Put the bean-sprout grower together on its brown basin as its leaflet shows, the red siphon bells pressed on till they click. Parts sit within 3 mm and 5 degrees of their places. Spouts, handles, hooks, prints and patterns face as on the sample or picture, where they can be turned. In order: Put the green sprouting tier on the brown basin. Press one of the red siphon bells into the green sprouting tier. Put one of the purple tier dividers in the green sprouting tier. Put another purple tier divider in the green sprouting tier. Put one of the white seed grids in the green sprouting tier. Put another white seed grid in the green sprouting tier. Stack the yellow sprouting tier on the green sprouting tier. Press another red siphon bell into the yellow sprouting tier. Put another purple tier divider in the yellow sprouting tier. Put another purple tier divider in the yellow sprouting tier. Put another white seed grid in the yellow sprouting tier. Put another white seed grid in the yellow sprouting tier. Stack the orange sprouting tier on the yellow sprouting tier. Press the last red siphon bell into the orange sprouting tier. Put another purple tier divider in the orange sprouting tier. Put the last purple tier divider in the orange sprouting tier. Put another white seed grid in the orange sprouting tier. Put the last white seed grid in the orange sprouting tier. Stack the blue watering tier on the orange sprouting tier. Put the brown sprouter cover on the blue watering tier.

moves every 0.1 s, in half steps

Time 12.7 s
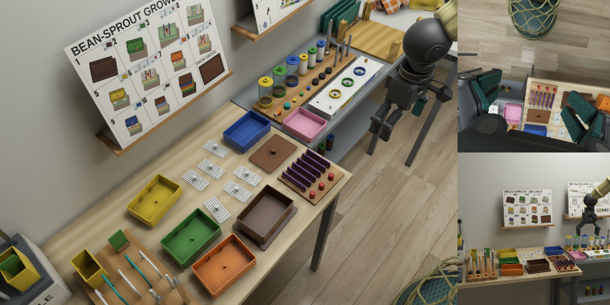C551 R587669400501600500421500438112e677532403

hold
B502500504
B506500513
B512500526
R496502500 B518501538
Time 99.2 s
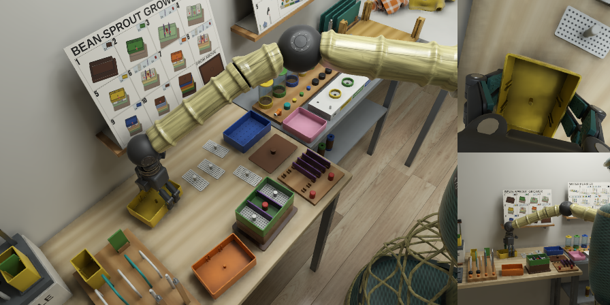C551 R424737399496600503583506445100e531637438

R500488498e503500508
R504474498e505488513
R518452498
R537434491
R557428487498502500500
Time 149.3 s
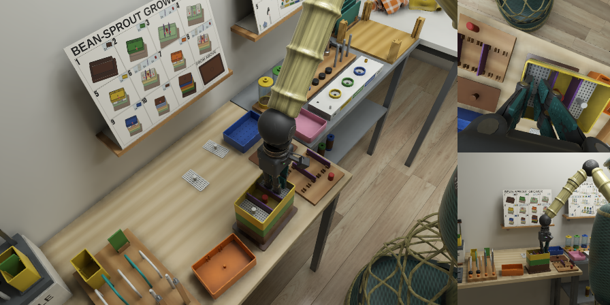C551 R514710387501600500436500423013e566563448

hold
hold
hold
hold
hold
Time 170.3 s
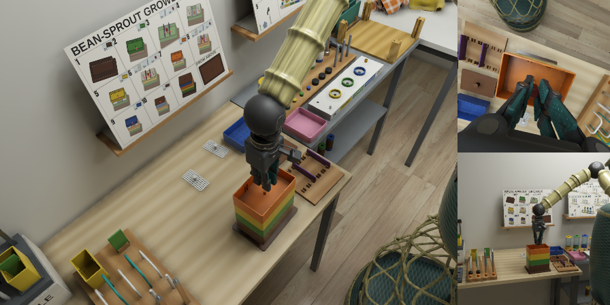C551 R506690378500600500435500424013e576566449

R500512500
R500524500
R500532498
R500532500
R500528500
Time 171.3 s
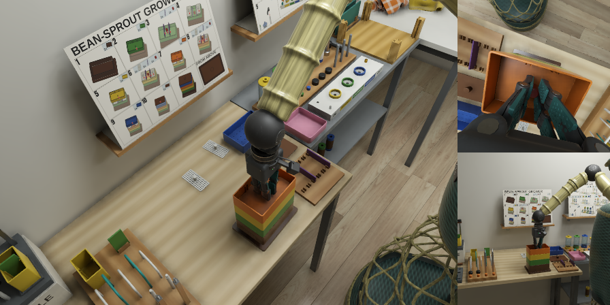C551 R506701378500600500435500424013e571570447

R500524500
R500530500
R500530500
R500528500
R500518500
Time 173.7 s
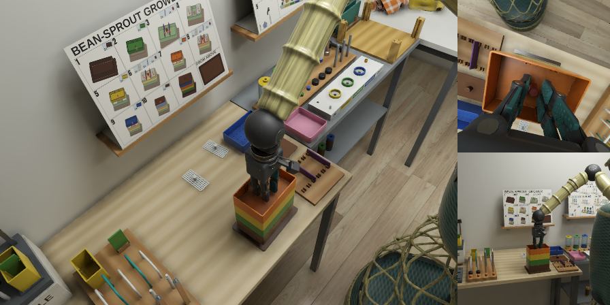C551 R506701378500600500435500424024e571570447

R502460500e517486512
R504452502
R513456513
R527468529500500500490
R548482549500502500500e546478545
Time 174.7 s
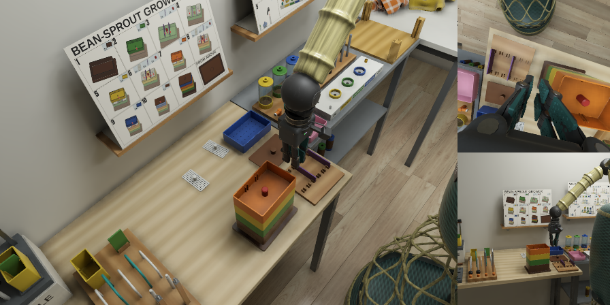C551 R528697400500600500432500427014e591560464

R543580550e494520522
R537586550500502500500e485524515
R532584547500502500500e481524508
R530578543e479526506
R523566536502502500500e480524502
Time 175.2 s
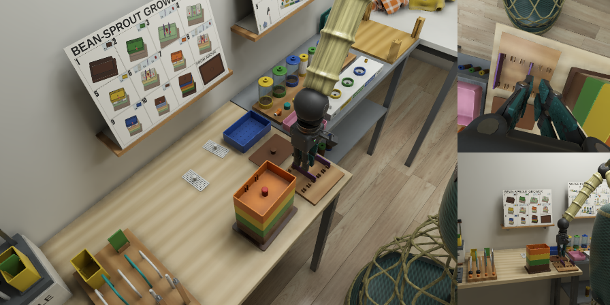C551 R538720413500600499430500428014e588567469

R513550527
R507536515
R502522504
R500510500
hold
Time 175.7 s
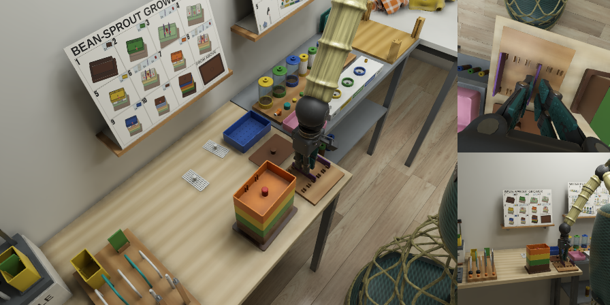C551 R539727416500600500430500429014e584570468

hold
hold
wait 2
R500508500
R500518500
R500522500
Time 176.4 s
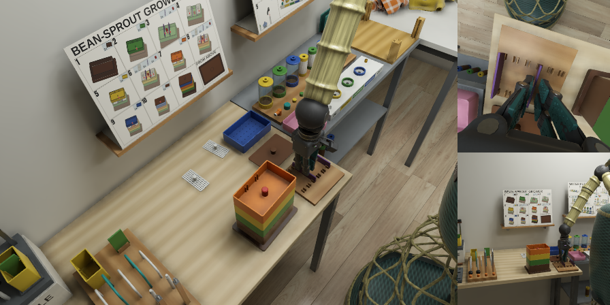C551 R539729416500600500430500429014e582571467

R500518500e488514501
R500512500500502500500e492512503
R502506500e496504500
Re498502500
hold
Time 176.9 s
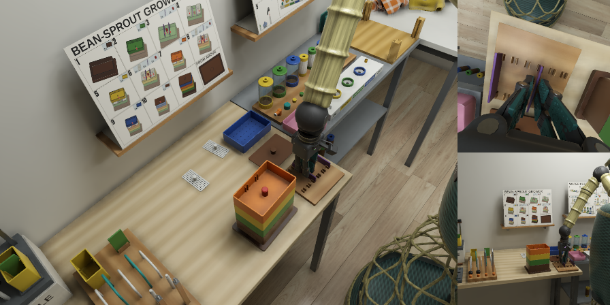C551 R539732416500600500429500429014e580573467

hold
R500500500500500500486
hold
hold
hold
R500498500
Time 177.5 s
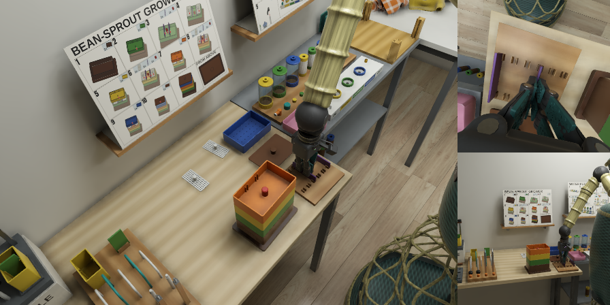C551 R539732416500600500429500429003e580573467

R500490500
R500480498
R498466498
R495452493
R482438480500498498500e529480513
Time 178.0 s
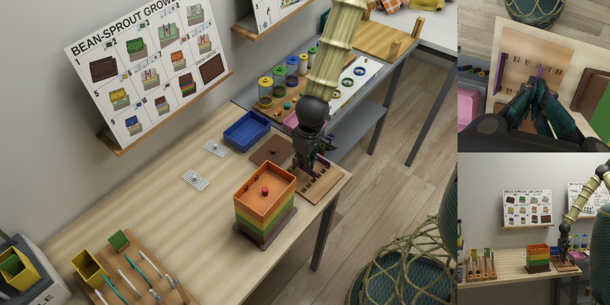C551 R539724416500600500429500429003e585569468

R469424465e527482511
R462416456498498498500
R460414452
R460412452498498498500e515482495
R458414452498496498500e510488497
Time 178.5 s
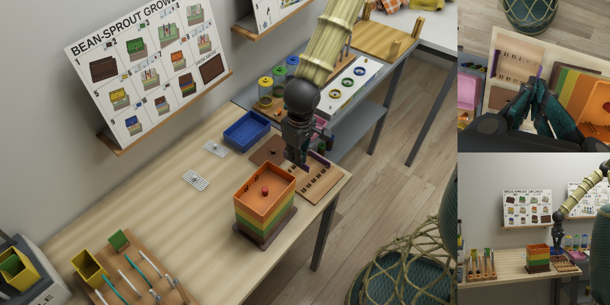C551 R529702404502600499431501428003e590563468

R457418450496496498500e501490490
R453422445496496498500e492492481
R444440436498496498500e475502469
R437460428498496498500e456514458
R435484424496496498500e444522451
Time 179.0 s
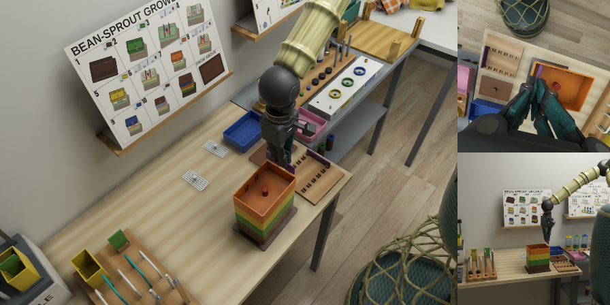C551 R517684390504600497433501425003e586563461

R437500428496496498500e443528448
R448510439e450528455
R462514454498498500500
R478518474
R491518491
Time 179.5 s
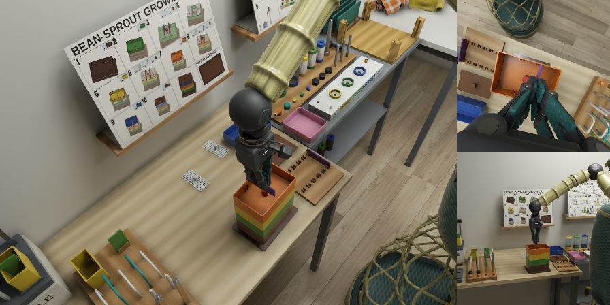C551 R502686374507600496436501423003e573569450

R498510498
hold
R502500500
hold
hold
R500500500
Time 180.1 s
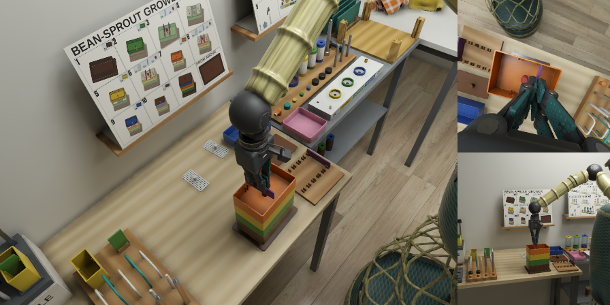C551 R502687374506600495436500423003e573570450

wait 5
R500504500502500498500
R500510498504500496500
R500512498504500496500
R500510500
R498506502
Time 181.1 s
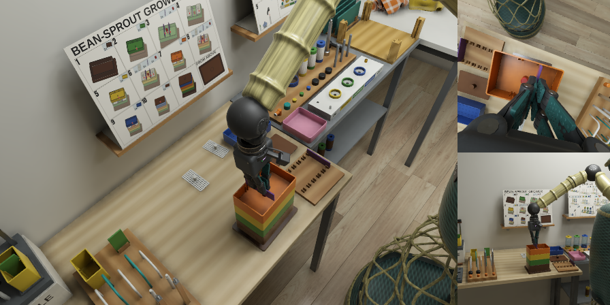C551 R502689373508600498436504424003e571571447

R498506502
R500508500502500502500
R500512498
R502516496505500507500
R504520496507500509500e500488478
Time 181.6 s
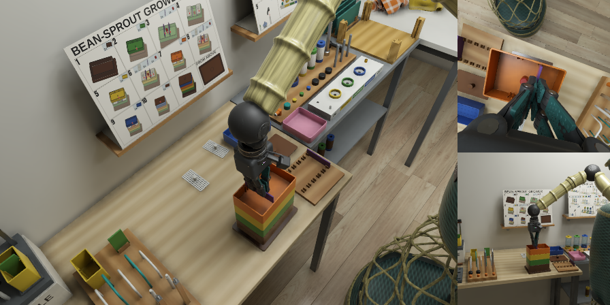C551 R502692373506600500436504424003e571570445

R504520498505500507500e498496484
R500518498e495502493
R500516500e494506497
R500514500500500500510e496506500
R500508500500500500508
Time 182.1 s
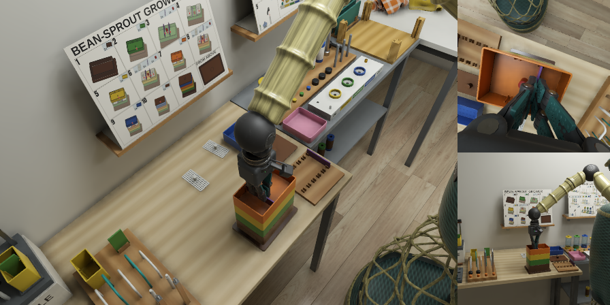C551 R502697373503600502435504424003e569571443

hold
hold
hold
hold
hold
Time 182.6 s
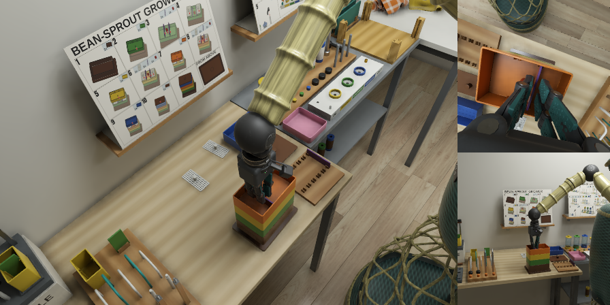C551 R502698373503600502435504424014e569571443

hold
hold
R500488500
R502474500
R507464507
R518462518
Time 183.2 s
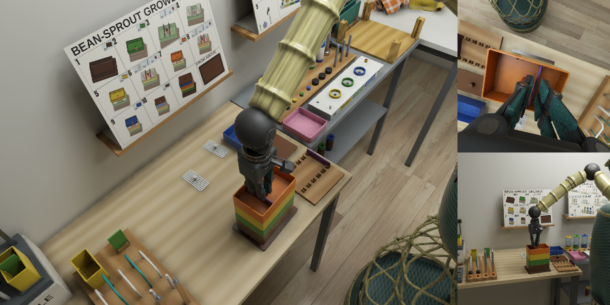C551 R503693374503600502435504424014e572568443

R534474539e536476540
R551488559500502500500e545476554
R562500570e553476559
R567508575498502502500e554480561
R567516575498504502500e553484559
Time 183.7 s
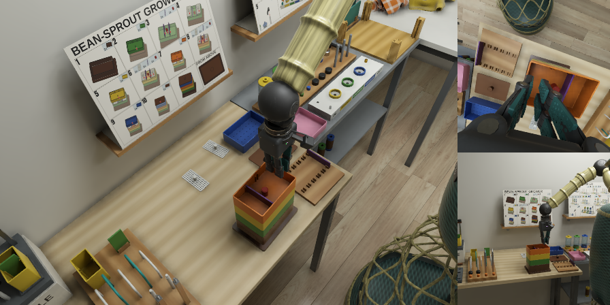C551 R517690390502600501434502425014e585561457

R567528575500504500500e547490555
R563538572500504500500e540498548
R560546568e534502543
R558554564500502498500e523506536
R554562561500504500500e515510532
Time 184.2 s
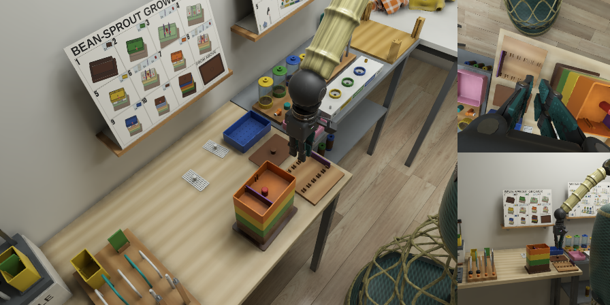C551 R534701409501600500432501427014e595561470

R552566561e511512527
R553566559500502500500e508514525
R551562557e504514520
R547560553500502500500e500514516
R538550542e495514510
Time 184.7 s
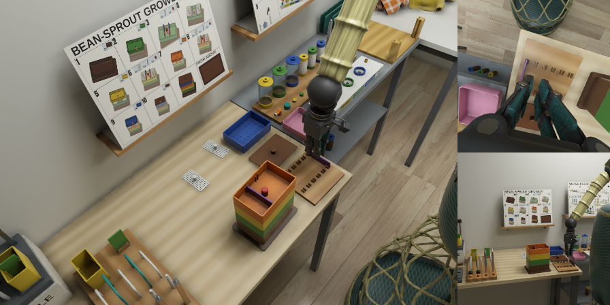C551 R548719425500600499430500428014e597565477

R527542529e489512505
R515530515e486510499
R506520505e486508495
R500510500e490504495
Re496502496
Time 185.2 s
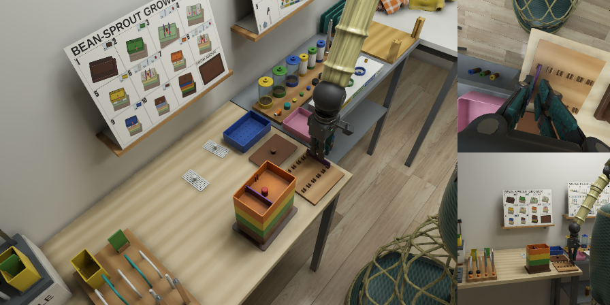C551 R552727429501600499430500428014e594568478

hold
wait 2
R500500500
hold
hold
R500508500
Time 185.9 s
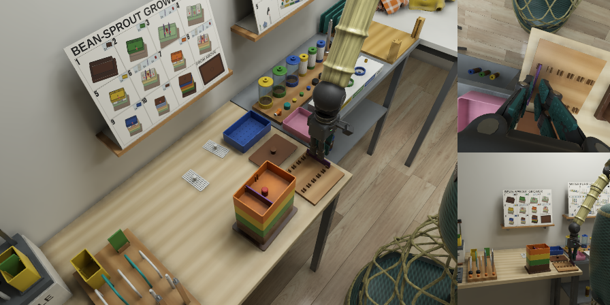C551 R552727429500600499430500429014e594568478

R502516500
R502520500
R500518500
R500512500
R500506500500502500500
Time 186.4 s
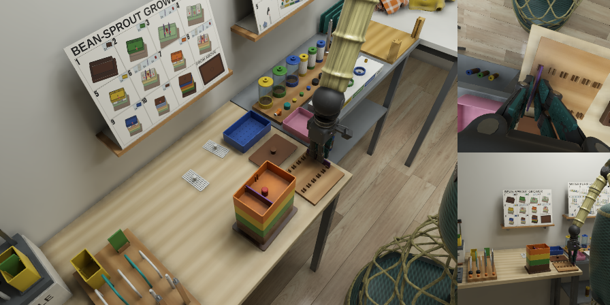C551 R552731430500600499430500429014e591569476

hold
hold
R500500498500500500486
hold
R500500500
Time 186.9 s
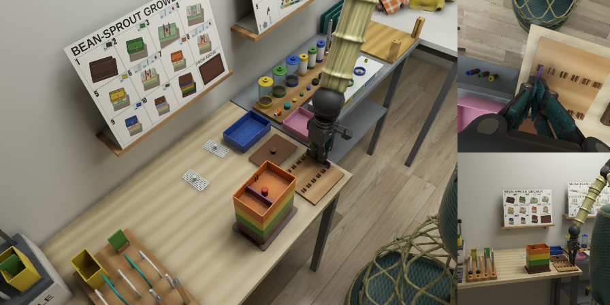C551 R552732429500600499429500429003e590570476

hold
R500498500
R500490500e507498507
R500482498e515492509
R500472498e523486508
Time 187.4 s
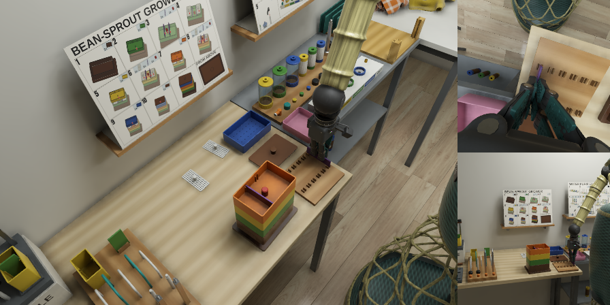C551 R552729429500600499429500429003e592569477

R495462493e527484509
R480448478500498500500e524482504
R467440463500498498500e514484497
R457436450e507488493
R451436445498498498500
